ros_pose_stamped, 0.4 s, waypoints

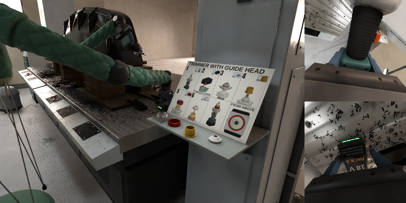R 981 -358 27, 0 0 -100, 25 97 1, 86. L 788 -206 449, -17 -71 -68, 44 -68 59, 64. Base. Camera 43 -1217 461, 65 69 -30, 73 -69 0
right_pose: {position: {x: 0.9814, y: -0.3579, z: 0.0274}, orientation: {x: 0.128, y: 0.992, z: 0.003, w: 0.000}}
right_gripper: {position: 0.0860}
left_pose: {position: {x: 0.7884, y: -0.2064, z: 0.4493}, orientation: {x: 0.900, y: 0.178, z: -0.167, w: 0.360}}
left_gripper: {position: 0.0639}
base: {forward: 0.0000, left: 0.0000, turn_left: 0.000}

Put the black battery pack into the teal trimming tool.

right_pose: {position: {x: 0.9816, y: -0.3578, z: 0.0278}, orientation: {x: 0.128, y: 0.992, z: 0.000, w: 0.004}}
right_gripper: {position: 0.0460}
left_pose: {position: {x: 0.7883, y: -0.2055, z: 0.4507}, orientation: {x: 0.900, y: 0.176, z: -0.164, w: 0.362}}
left_gripper: {position: 0.0540}
base: {forward: 0.0000, left: 0.0005, turn_left: 0.000}
